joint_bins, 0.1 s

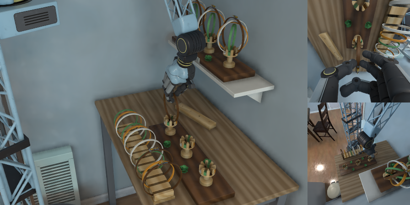R joints 14 72 -32 102 -100 -53 -79, 563 -288 255, 10 36 -93, -93 37 4, 5, tips 0 -17 176, 30 18 178, 0 11 177, -30 -25 119. Torso joints 945. Base. Camera -367 -1114 949, 60 61 -51, 71 -70 0

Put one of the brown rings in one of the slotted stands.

128 129 128 127 129 128 128 0 128 128 128 128 128 128 128 128 128 128 128 128 128 128 128 128
